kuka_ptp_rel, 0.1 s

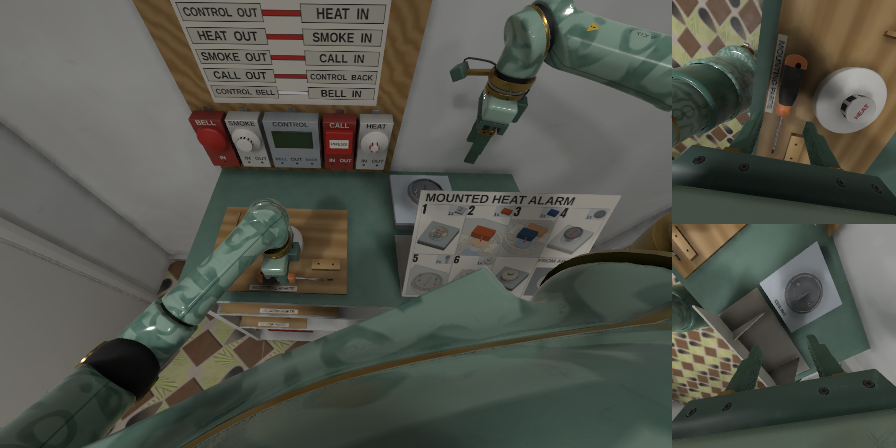R joints 75 83 -74 105 -128 111 -61, 376 -467 1150, -1 0 -100, 73 -68 -1, 62. L joints 35 5 -62 87 74 -123 -10, 364 -5 928, 0 0 -100, 91 -42 0, 56. Torso joints 488. Base. Camera 91 -27 1512, 50 -21 -84, -38 -92 0

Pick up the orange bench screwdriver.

R: PTP_REL {A1 0.03, A2 -0.05, A3 0.00, A4 0.03, A5 -0.05, A6 0.06, A7 0.04}
L: PTP_REL {A1 -0.26, A2 0.05, A3 -0.20, A4 -0.89, A5 -1.16, A6 1.61, A7 -1.29}
